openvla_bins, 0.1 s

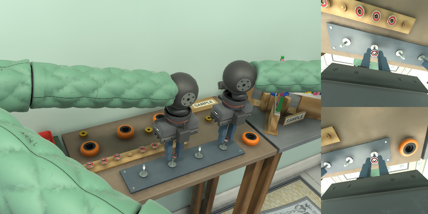R 197 90 956, -5 82 58, 89 -22 39, 21. L 36 130 885, -5 82 58, 89 -22 40, 21. Camera 667, 6 -82 -57

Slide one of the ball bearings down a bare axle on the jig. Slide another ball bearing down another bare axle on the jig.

128 128 128 128 128 128 83 128 128 128 128 128 128 83
